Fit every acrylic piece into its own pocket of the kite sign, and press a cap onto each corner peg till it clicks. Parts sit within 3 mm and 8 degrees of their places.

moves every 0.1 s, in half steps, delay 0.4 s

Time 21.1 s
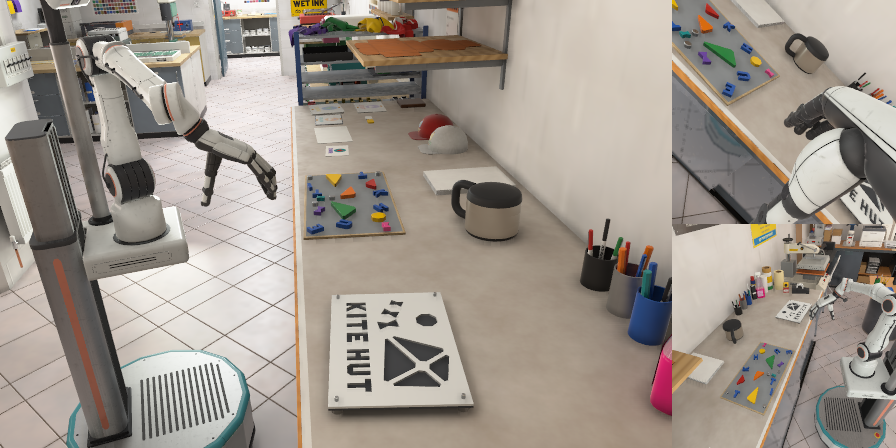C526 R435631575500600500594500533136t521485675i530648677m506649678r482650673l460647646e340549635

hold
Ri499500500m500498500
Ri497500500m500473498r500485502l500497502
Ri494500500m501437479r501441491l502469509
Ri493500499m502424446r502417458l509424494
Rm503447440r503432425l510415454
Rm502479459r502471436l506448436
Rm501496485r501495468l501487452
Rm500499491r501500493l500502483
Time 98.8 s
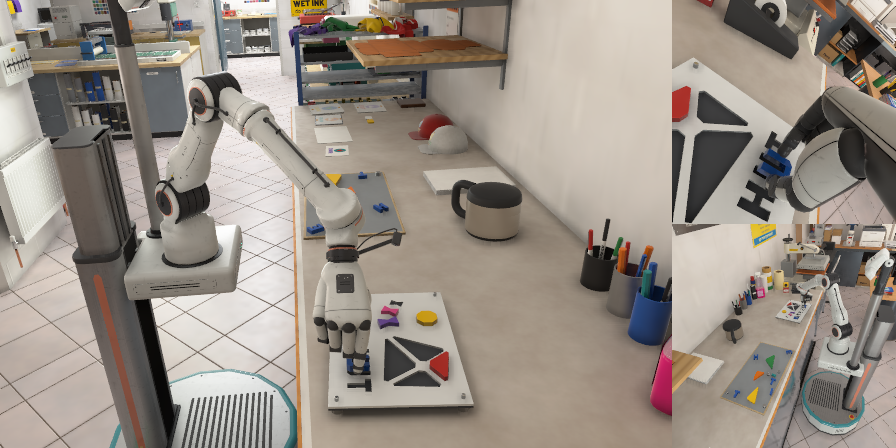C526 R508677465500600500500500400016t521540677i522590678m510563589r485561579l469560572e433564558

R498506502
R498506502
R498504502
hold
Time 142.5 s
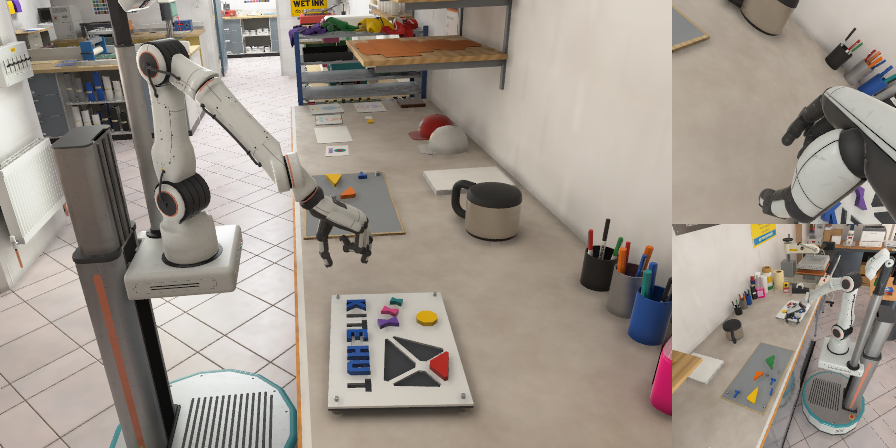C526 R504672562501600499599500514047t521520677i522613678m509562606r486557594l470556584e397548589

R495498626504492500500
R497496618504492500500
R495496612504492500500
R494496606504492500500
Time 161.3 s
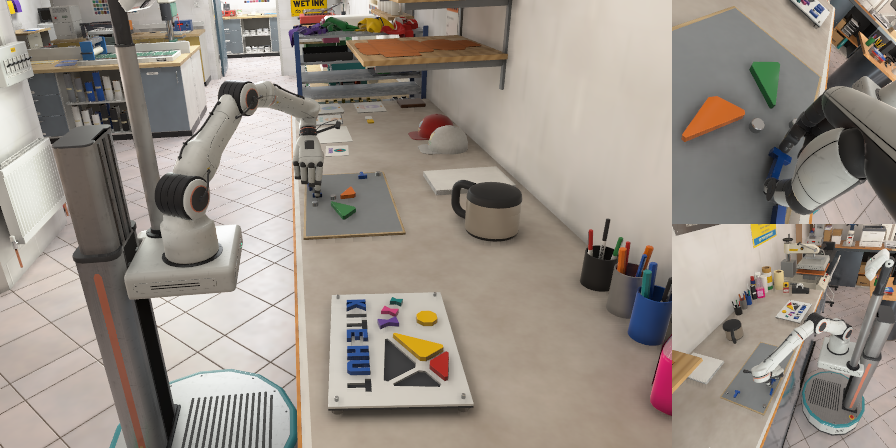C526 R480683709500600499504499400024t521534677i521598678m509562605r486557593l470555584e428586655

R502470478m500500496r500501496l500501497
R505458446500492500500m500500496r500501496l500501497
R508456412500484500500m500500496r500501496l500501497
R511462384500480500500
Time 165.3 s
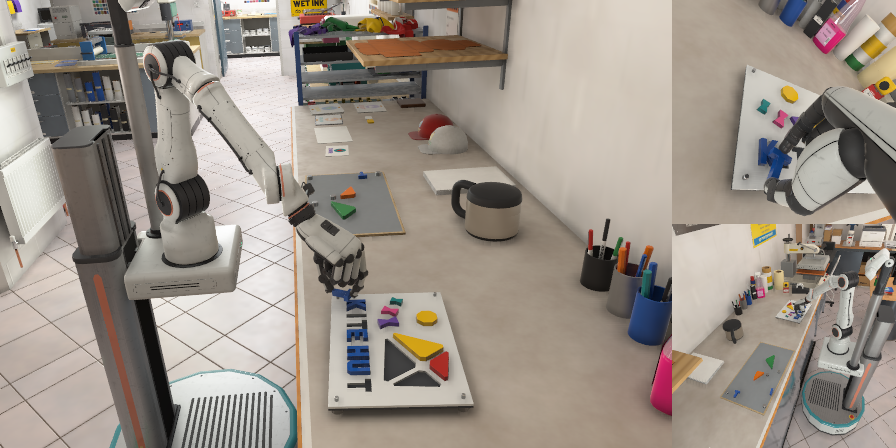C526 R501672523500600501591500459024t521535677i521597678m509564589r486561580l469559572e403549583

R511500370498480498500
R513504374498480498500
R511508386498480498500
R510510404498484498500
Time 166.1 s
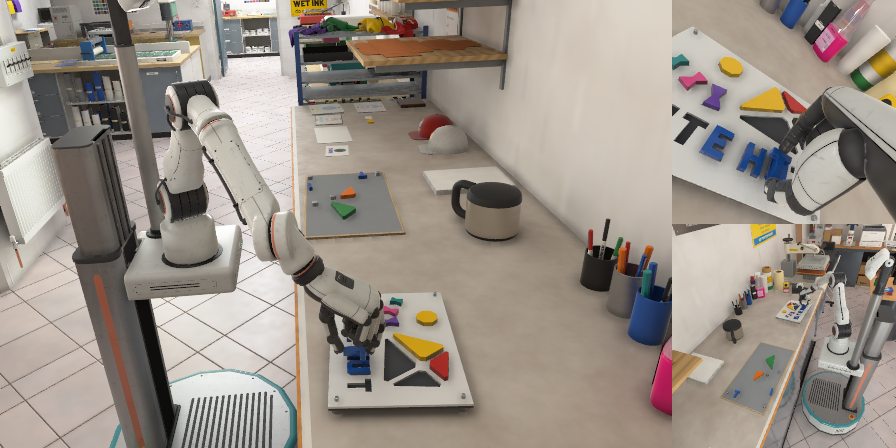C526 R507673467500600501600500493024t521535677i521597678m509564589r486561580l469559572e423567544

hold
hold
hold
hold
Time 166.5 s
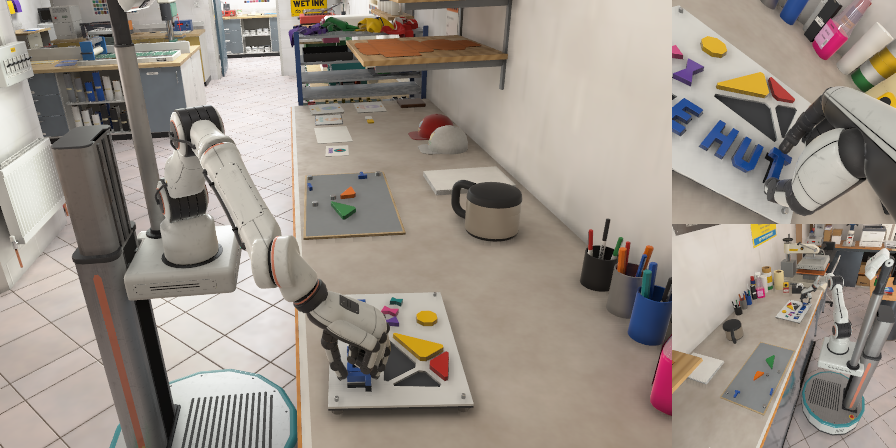C526 R508677455500600501600500499024t521535677i521597678m509564589r486561580l469559572e427577534

hold
R498498504
R498498506
hold
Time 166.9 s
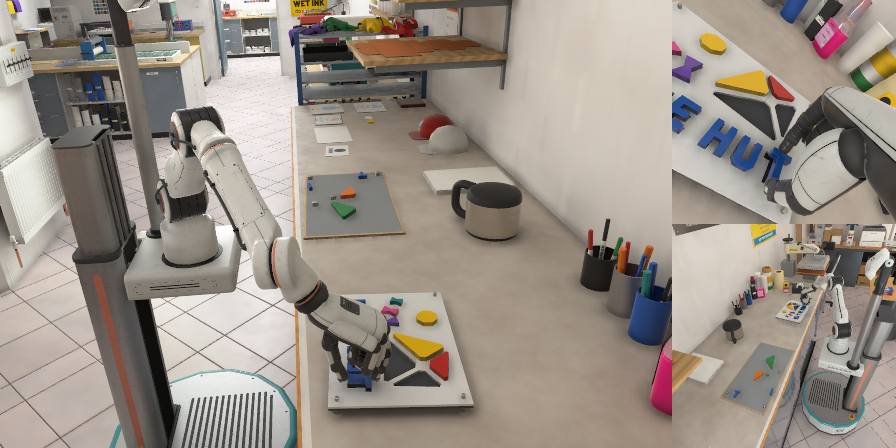C526 R508677454500600500600500499024t521535677i521597678m509564589r486561580l469559572e427577534

R500496502
hold
hold
R498502502
R496506500
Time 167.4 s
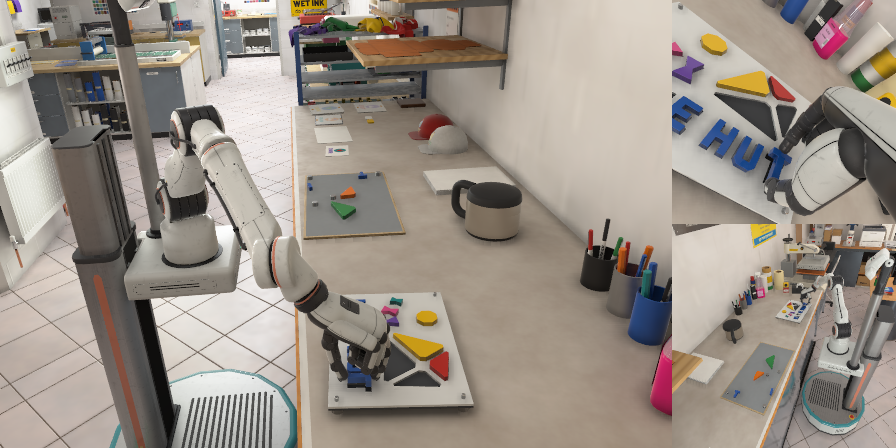C526 R508677455500600500600500498024t521535677i521597678m509564589r486561580l469559572e427576534

R496508500
R498506502
R500506502
R500506502
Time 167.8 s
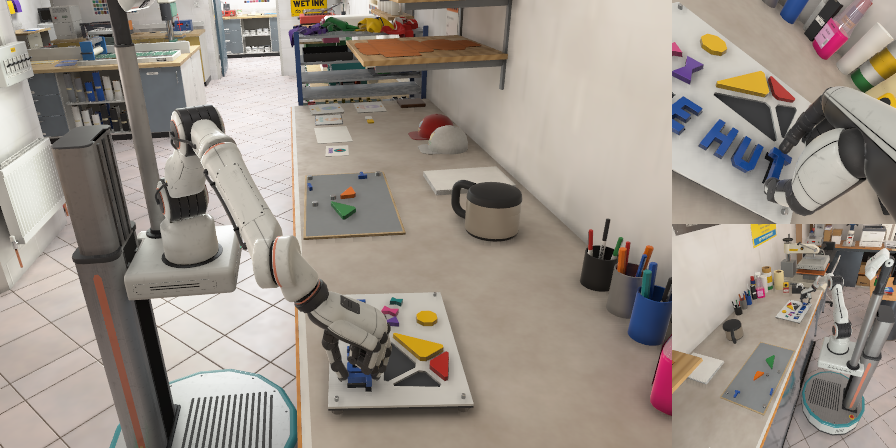C526 R508677455500600500600500499024t521535677i521597678m509564589r486561580l469559572e427576534

R498504502
hold
hold
hold
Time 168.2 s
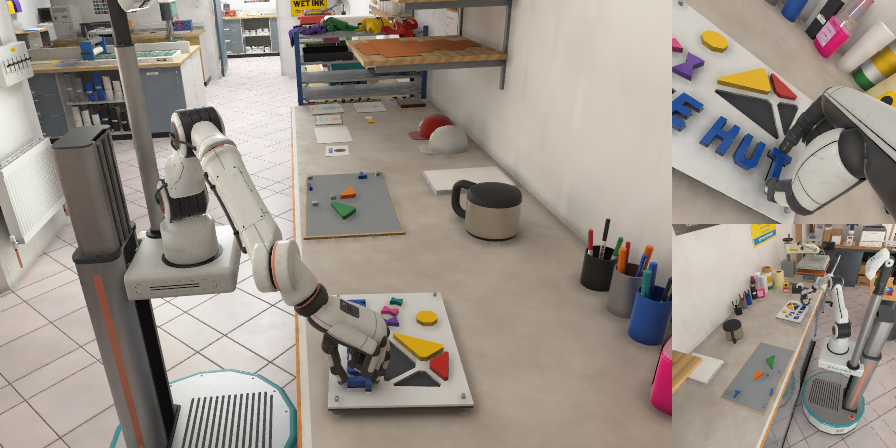C526 R508679455500600500600500499024t521535677i521597678m509564589r486561580l469559572e427577534

R500498502t501509498i501491498
R500500502t500503499i500497499
R500496502t500499500i500501500
R498492502t500499500
Rt500499500i500502500
Rt500498500i500502500
Rt500495500i500506500m500499502r500499501l500499501
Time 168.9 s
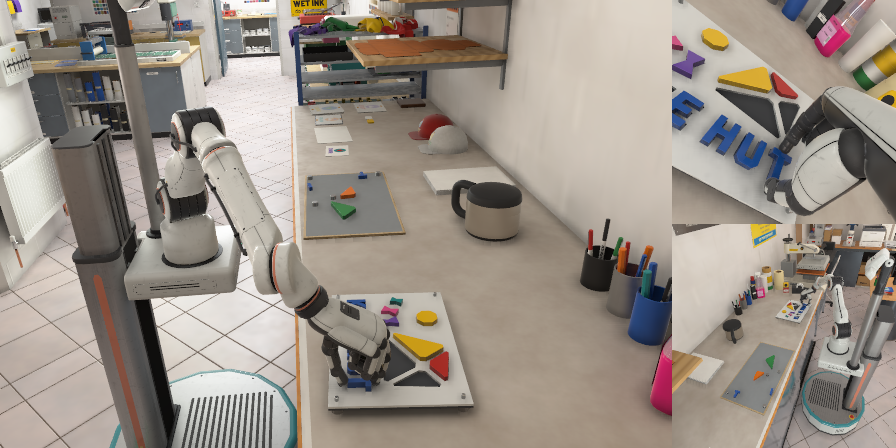C526 R508680455500600500600500499025t521534676i521597678m509564589r486561580l469559572e427577533

Rt500495500i500506500m500499508r500497504l501498505
Rm500497510r500495506l500498504
Rm499498510r500498509l501498508
R498494504t501498500i501502500m499500508l500499505
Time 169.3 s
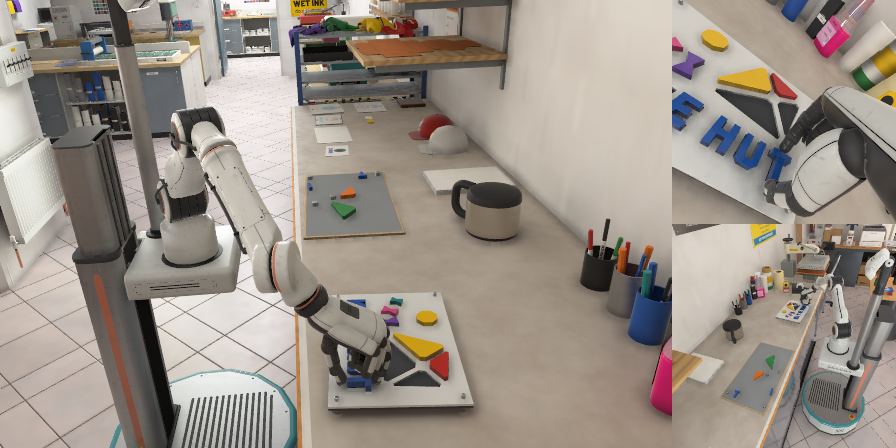C526 R508679455500600500600500499028t521532676i521600678m509564589r486561580l469559572e427577534

R498486514t501497500i501503500m500501506r500499504l500500504
R495476532500498498500i500502500r500500503l501500502
R489472566500490500500r500500503l501500502
R486472594500482500500l501500502
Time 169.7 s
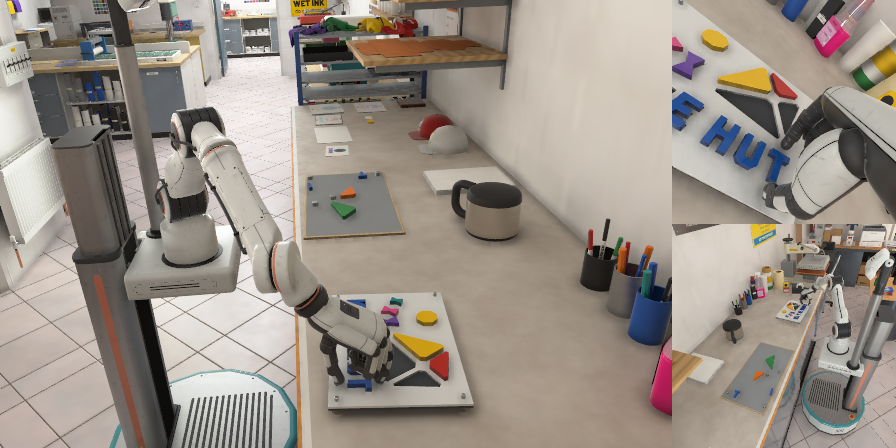C526 R508679455500600500600500499034t520528676i521605678m509561599r486557587l469557578e427577534

R485478616500478500500r500500502l500499502
R483488624502476502500
R483494630502474502500
R483498630502474502500l501500500
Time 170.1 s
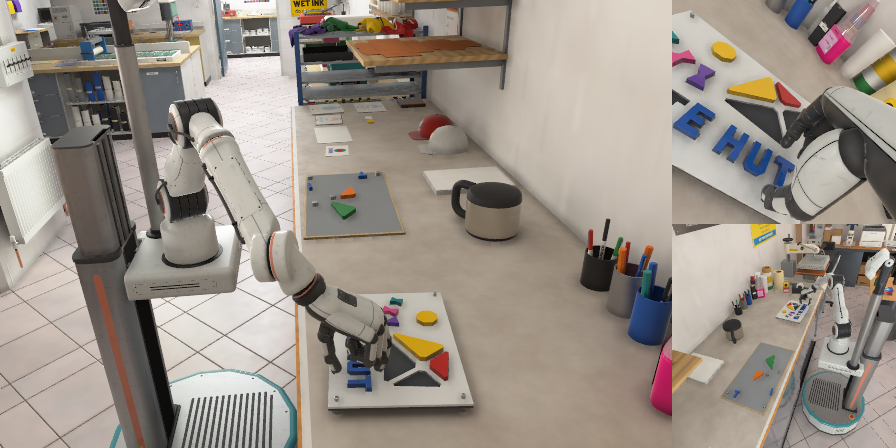C526 R507675462501600500600499502038t521525676i521608678m509562605r486557592l470556583e425572539

R481498632504474502500
R481500630504474502500
R483500628504474502500
R483500630504474502500
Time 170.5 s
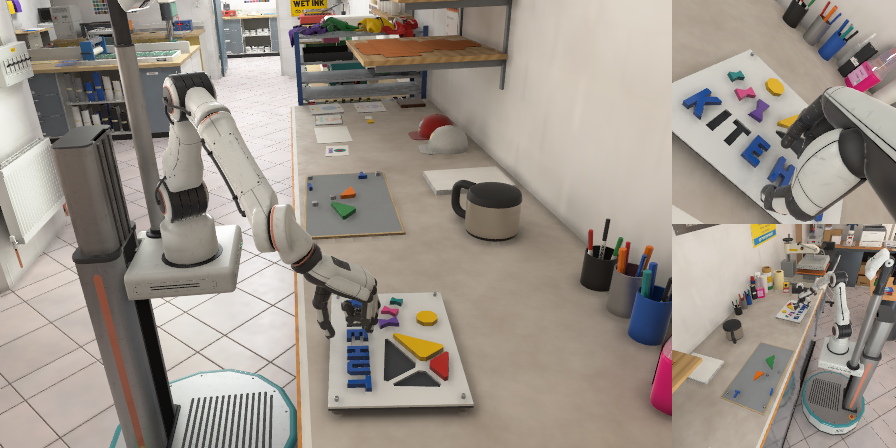C526 R504672488501600498598499519038t522525676i521608678m509562605r486557594l469555585e420561553

R483500630504474502500
R483500630502474500500
R483498630502474500500
R481498630504474502500
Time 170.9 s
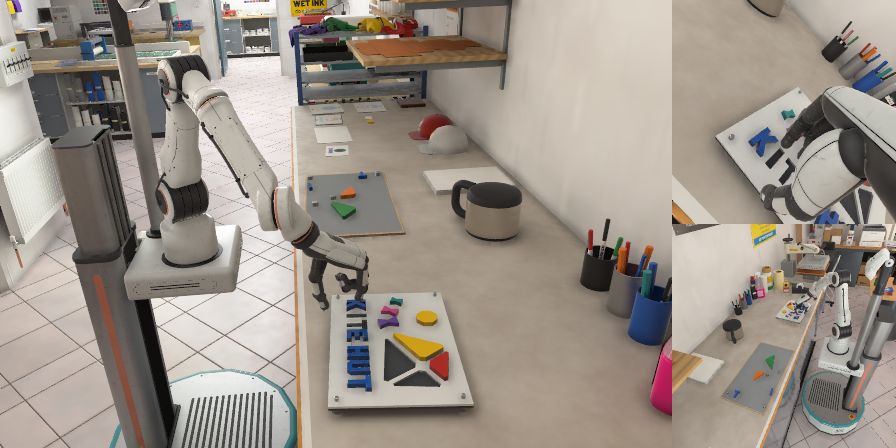C526 R500672515501600499593500537038t522525676i521608678m509562605r486557594l470555585e414554567

R481500630504476502500
R483500628504476502500
R483498628504474500500
R483498630504474500500
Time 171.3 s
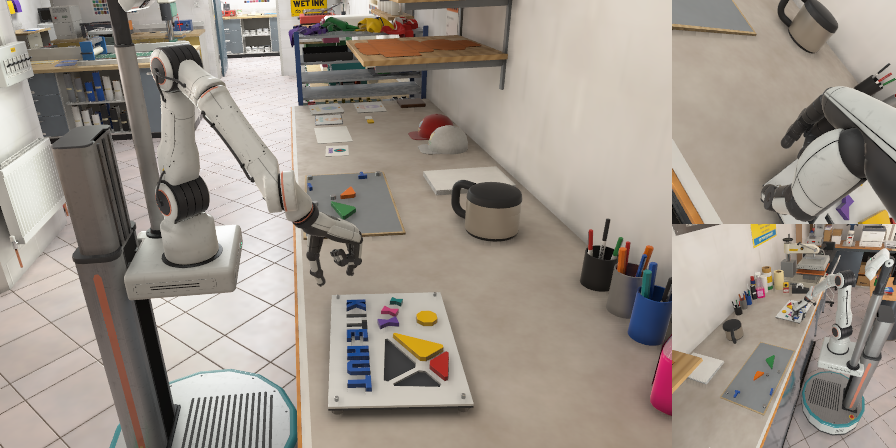C526 R497672540501600498585500552038t522525676i521608678m509562605r486557594l470555585e407550579

R483500628504476500500
R483500630504474500500
R483498628504474500500
R483498628504476500500
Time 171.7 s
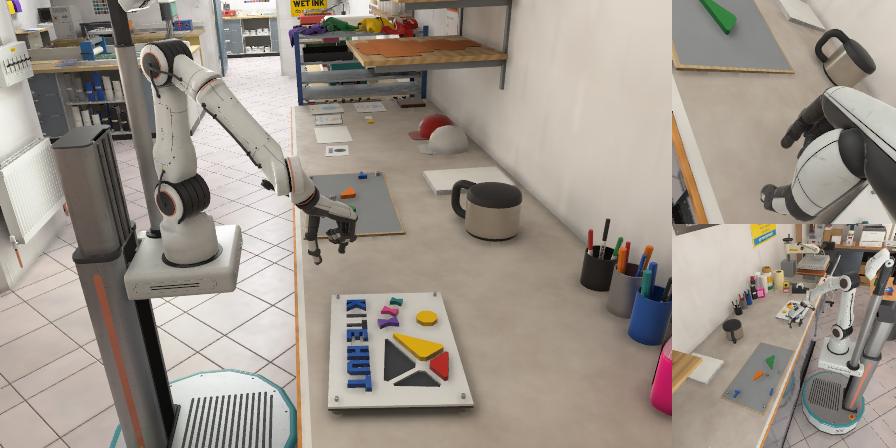C526 R493672571500600498573501569038t522525676i521608678m509562605r486557594l470555585e399548588

R483498630506476500500
R481500630506474500500
R483500628504474500500
R483498628504476500500
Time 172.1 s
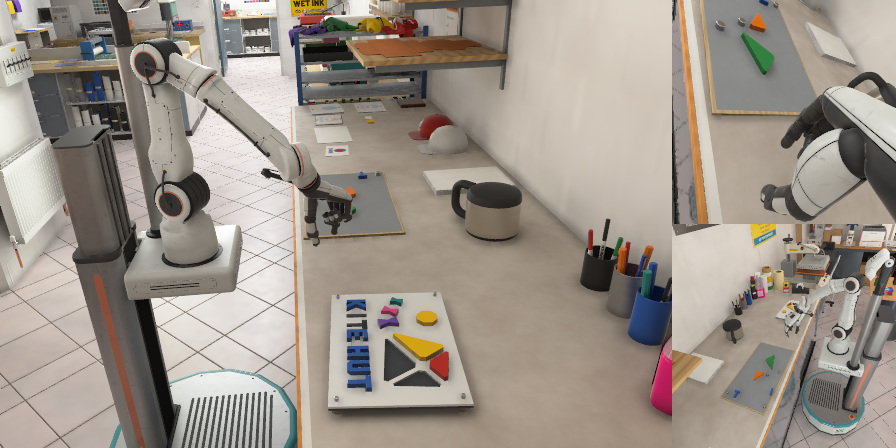C526 R489672599500600498558501581038t522525676i521608678m509562605r486557594l470555585e392548591

R483498628506476500500
R481496632506474500500
R481498630506474500500
R483498628506476500500
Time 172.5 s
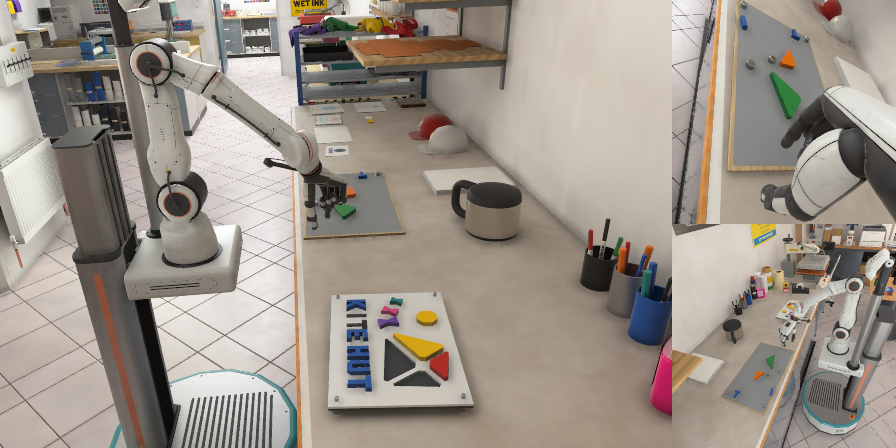C526 R485672627500600498542502591038t522525676i521608678m509562605r486557594l470555585e392548591

R483498630506476500500
R483498628506474500500
R483498630506474500500
R483498628504476500500
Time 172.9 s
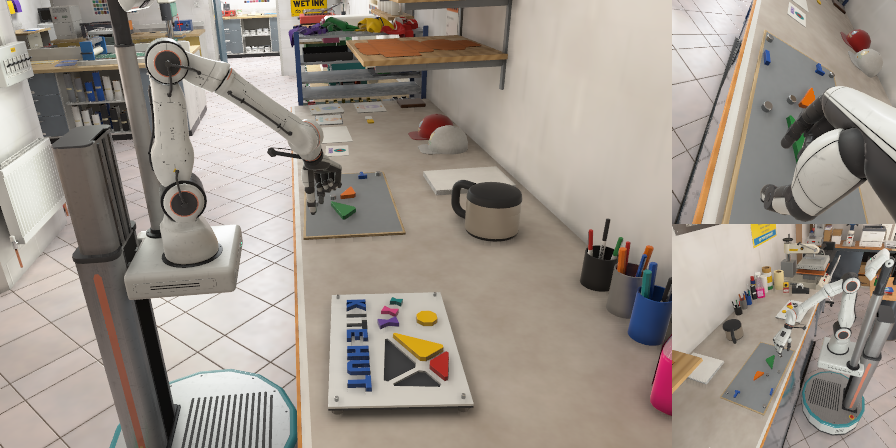C526 R482672655500600498525502597039t522525676i521608678m509562605r486557594l470555585e400548593

R481498630504476500500
R481500628506476500500
R483504620506476500500
R485510612506478500500
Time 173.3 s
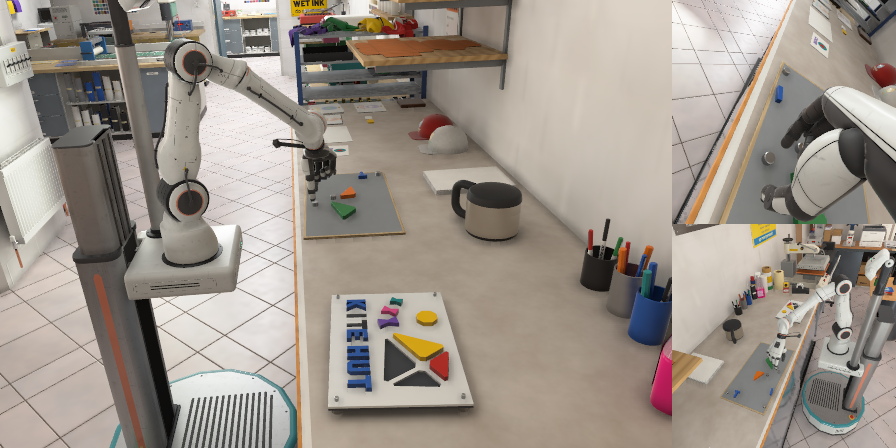C526 R478673682500600498506502600039t522525676i521608678m509562605r486557594l470555585e411550602

R488516594506482500500
R492518568504488500500
R495518540504494500500
R496514520
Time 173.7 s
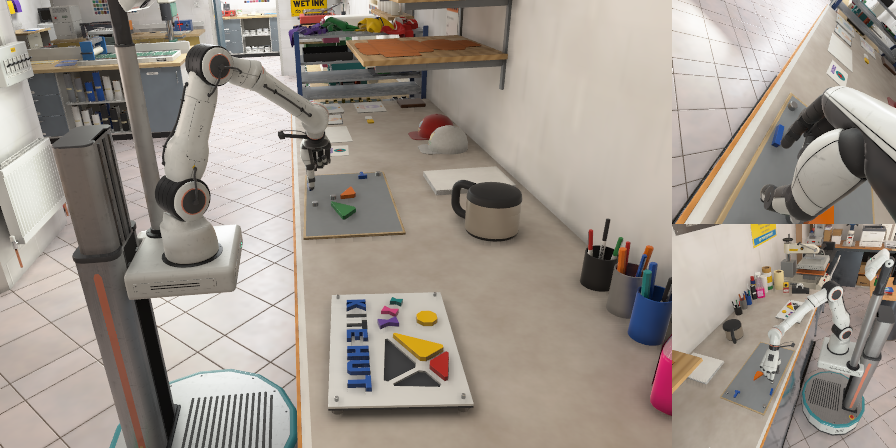C526 R474673710500600498487502599039t522525676i521608678m509562605r486557594l470555585e420556616

R498506506
hold
R500498498
hold
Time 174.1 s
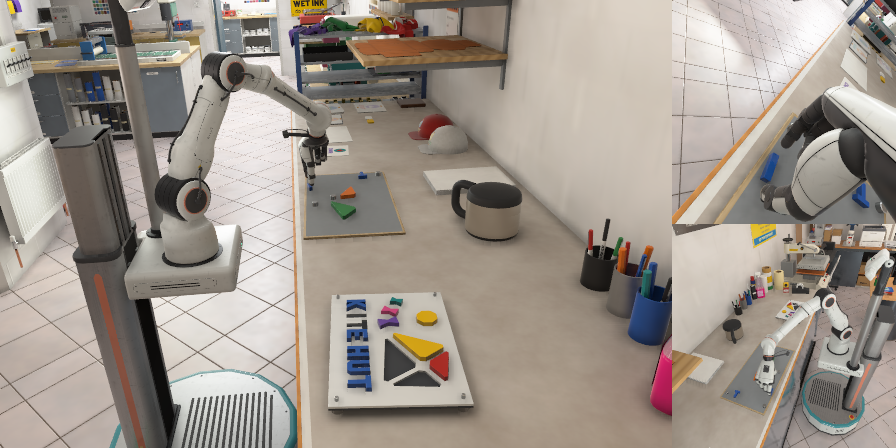C526 R472677725500600498477501597039t522525676i521608678m509562605r486557594l470555585e426562627

hold
hold
R498498496
hold
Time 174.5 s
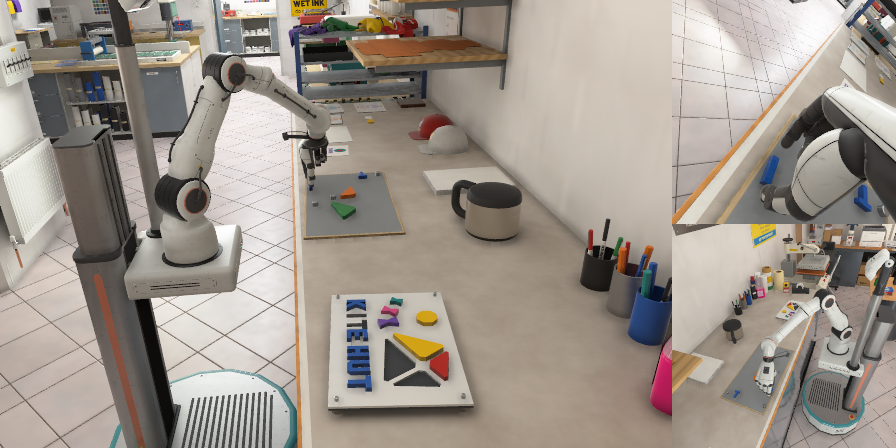C526 R472678726500600500478500597039t522525676i521608678m509562605r486557594l470555585e426562627

R500498496
R500498496500498500500
hold
Rt500501500i500499500
R498508498t500506500i500495500
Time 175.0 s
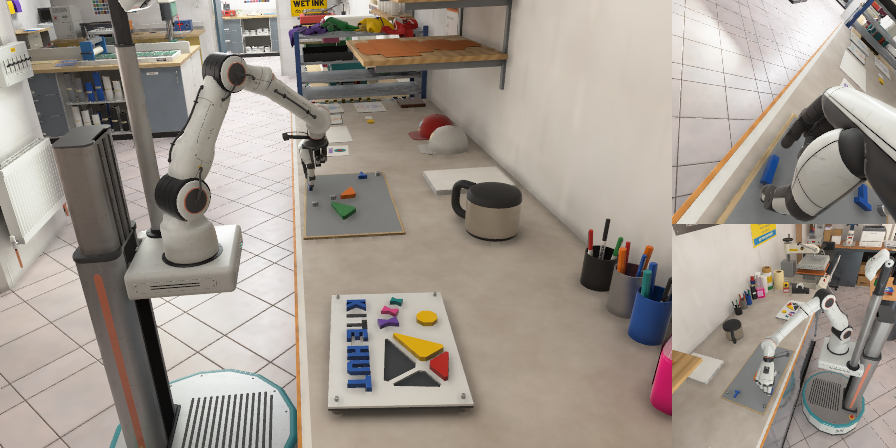C526 R472678726500600500478500597039t522525676i521608678m509562605r486557594l470555585e426562627

R498522496
R498526496500498500500t500505500i500495500
R500516498t500504500i500495500
Rt500504500i500495500
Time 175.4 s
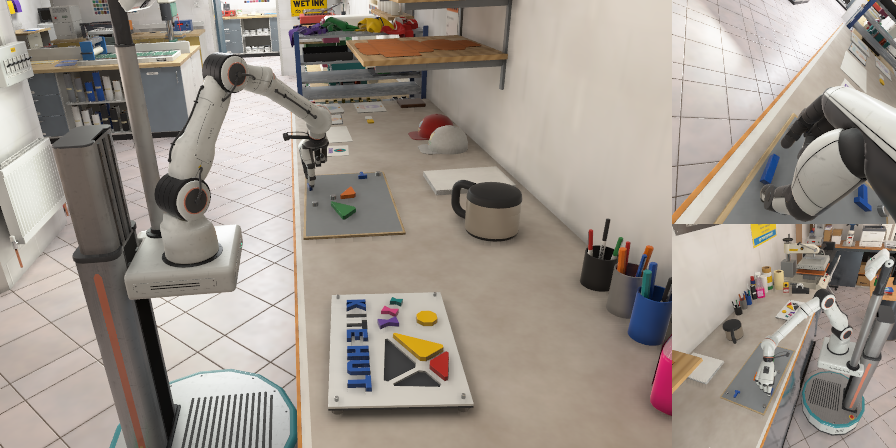C526 R472678726500600500477500597038t522525676i521608678m509562605r486557594l470555585e426562627

Rt500504500i500495500
R498498496t500504500i500494500
Rt500500499i500498500
Rt500504499i500495499m500500499r500500498l500500499
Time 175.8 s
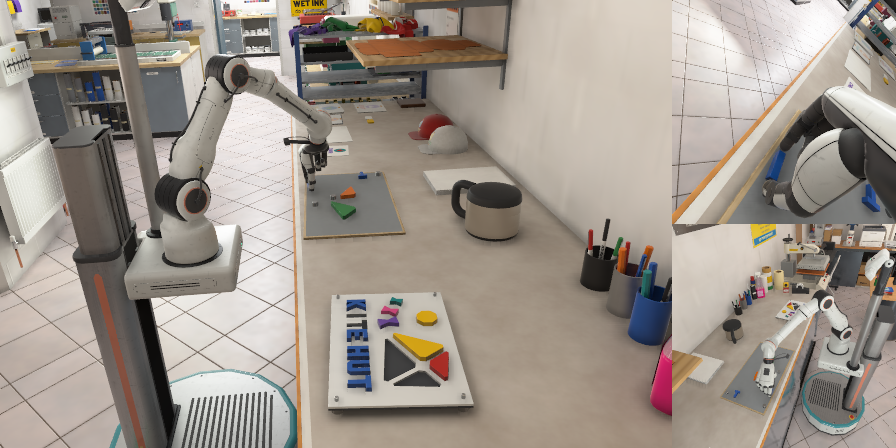C526 R472683726500600500476500597029t522532677i522602678m509562605r486557594l470555585e428564629

Rt501508499i501492498m500500496r500500496l500500496
Rt501510499i501490498m500500495r500500496l501501496
Ri501491498m500500495r500500496l501501496
Rt501511498i501490498m500500495r500500496l501501496
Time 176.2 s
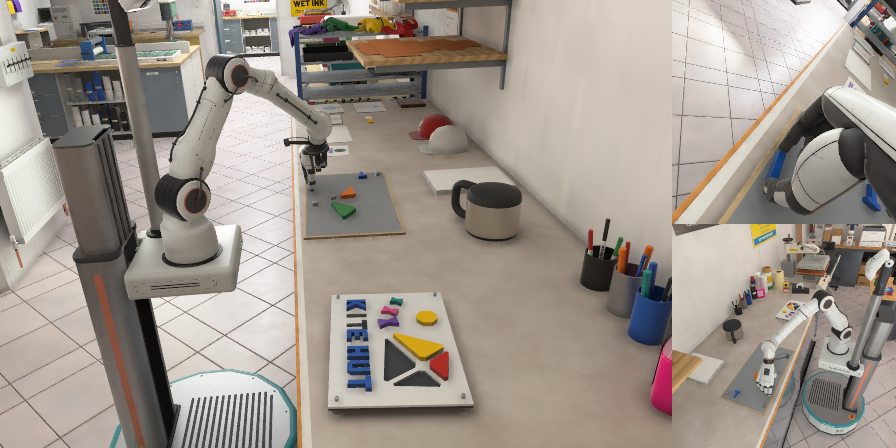C526 R472683726500600500476500597025t521534677i521598679m509562605r486557594l470555585e428564629

R500490494m500500496r500500496
R500476488m500500496r500501496l500501497
R505462462500508500500m500500496r499501496l500501497
R510454428500518500500m500500496r499501496l500501497
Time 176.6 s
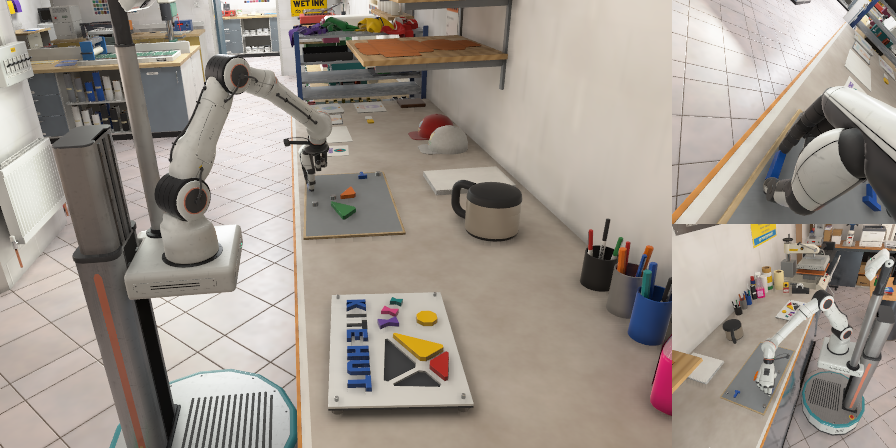C526 R472683726500600500476500597023t522535677i522597678m509562600r486557589l470556580e428564629

R516458398502526500500m500500496r499501496l500501497
R519470382500530500500
R521484371498532500500m500502498r500502498l500501498
R521494371498530500500
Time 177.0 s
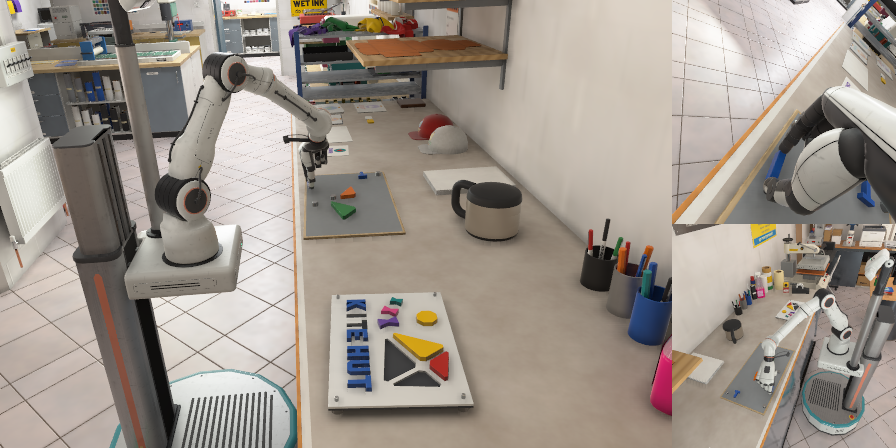C526 R473680724500600500477500597023t522535677i522597678m510562595r486557585l470557576e426561625

R521498371496530500500
R521500369496530500500r499502499
R519500370496530502500
R521500369496532502500
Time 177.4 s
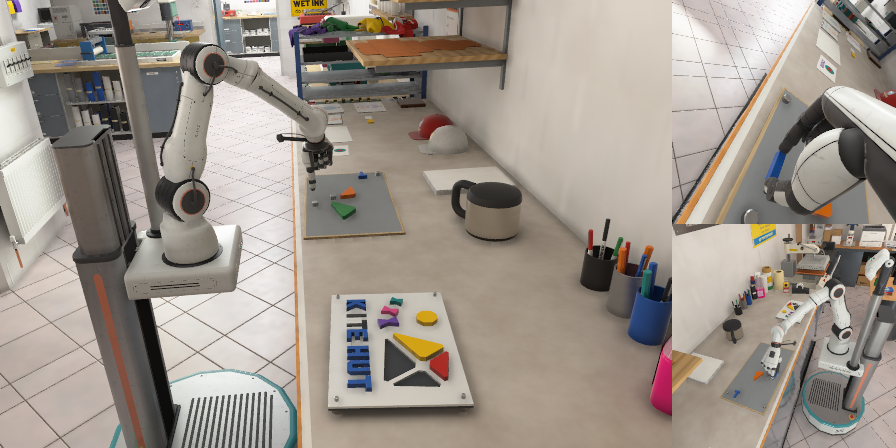C526 R477672698500600502500498600024t522535677i521597678m510563590r486559580l469559573e416552608

R521500371496532500500
R521502371496530500500
R521502371494530500500
R523500367494532500500
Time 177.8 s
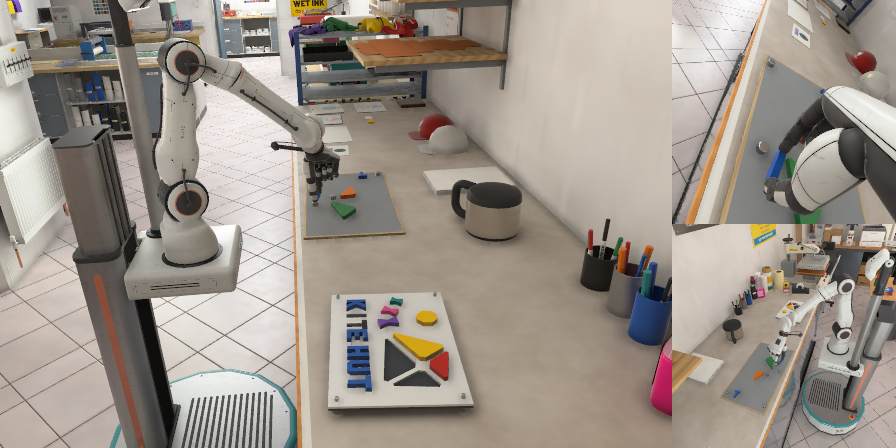C526 R482672671500600502523498597024t522535677i521597678m510564589r485561579l469559572e405549596

R523500367494532500500
R523502369496530500500
R523502369496530502500
R521500371494532502500
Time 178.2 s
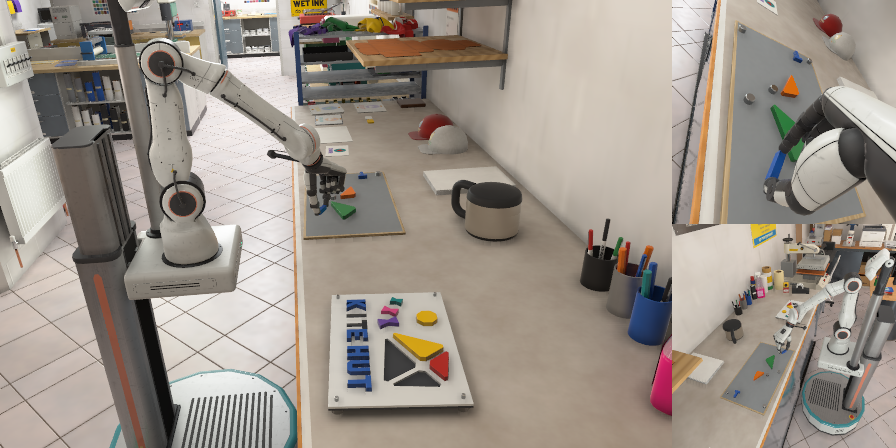C526 R486672644500600503545498589024t522535677i521597678m510564589r485561579l469559572e395548591

R521500369494532502500
R521500371494530500500
R523500369494530500500
R523500371496532502500
